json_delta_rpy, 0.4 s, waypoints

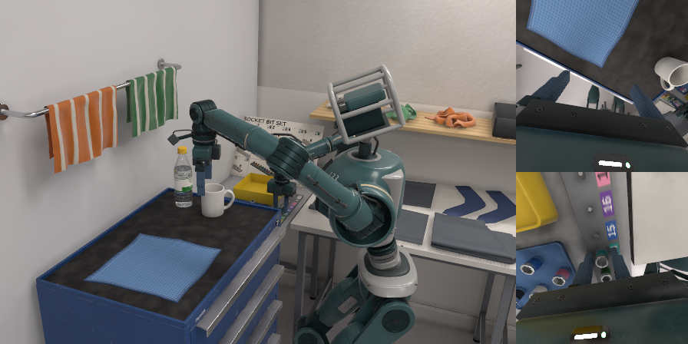R 282 -432 29, 0 0 -100, -95 30 0, 32. L 493 156 384, 0 0 -100, 0 -100 0, 110. Base. Camera 255 1513 973, 6 -93 -37, -100 -7 2

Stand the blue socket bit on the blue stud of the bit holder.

{"right": {"position": {"x": 11.6, "y": -3.2, "z": 45.6}, "rotation": {"roll": 0.0, "pitch": 0.1, "yaw": 0.5}}, "left": {"position": {"x": 0.1, "y": -0.2, "z": 0.0}}, "base": {"forward": 0.0, "left": -0.1, "turn_left": 0.0}}
